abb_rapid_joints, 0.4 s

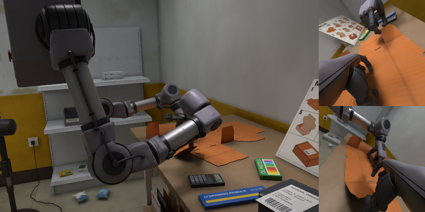R joints 3 19 104 -125 76 130, 441 -155 48, 9 12 -99, 56 81 15, 34, tips 16 13 111, 24 80 112, 5 44 75, -11 40 67, -27 37 60. L joints 24 -7 72 -151 84 109, 528 6 3, 1 -1 -100, -28 96 -1, 32, tips 15 -13 110, 24 -78 112, 5 -44 75, -11 -40 66, -27 -37 60. Torso joints 482. Base. Camera -65 -916 387, 44 87 -21, 89 -46 -5
T_ROB_R: MoveAbsJ [2.7,19.5,104.1,-125.0,75.8,130.1], vmax, fine, tool0;
T_ROB_R: g_MoveTo 33.6;
T_ROB_R: Set_thumb [15.9,13.2,110.6];
T_ROB_R: Set_index [23.8,79.8,112.3];
T_ROB_R: Set_middle [5.0,43.7,74.6];
T_ROB_R: Set_ring [-11.3,40.0,66.6];
T_ROB_R: Set_little [-27.0,37.5,59.7];
T_ROB_L: MoveAbsJ [24.0,-7.2,72.4,-151.1,84.1,108.5], vmax, fine, tool0;
T_ROB_L: g_MoveTo 32.3;
T_ROB_L: Set_thumb [14.9,-13.3,110.1];
T_ROB_L: Set_index [23.7,-77.8,111.7];
T_ROB_L: Set_middle [5.0,-43.5,74.7];
T_ROB_L: Set_ring [-11.3,-39.9,65.6];
T_ROB_L: Set_little [-27.0,-37.5,59.7];
Set_torso [482.1];
Set_base [0.0,0.0,0.0];

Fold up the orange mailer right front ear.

T_ROB_R: MoveAbsJ [4.8,12.0,108.2,-131.6,82.6,132.1], vmax, fine, tool0;
T_ROB_R: g_MoveTo 29.2;
T_ROB_R: Set_thumb [18.6,17.5,109.3];
T_ROB_R: Set_index [23.2,79.7,112.2];
T_ROB_R: Set_middle [5.0,43.7,74.7];
T_ROB_R: Set_little [-26.7,37.5,59.6];
T_ROB_L: MoveAbsJ [23.0,-7.3,72.1,-151.6,83.3,108.0], vmax, fine, tool0;
T_ROB_L: g_MoveTo 33.2;
T_ROB_L: Set_thumb [15.5,-15.1,111.4];
T_ROB_L: Set_index [23.7,-83.4,114.8];
T_ROB_L: Set_ring [-11.3,-39.9,65.5];
T_ROB_L: Set_little [-26.7,-37.5,59.6];
Set_torso [481.1];
Set_base [0.0,0.1,0.0];
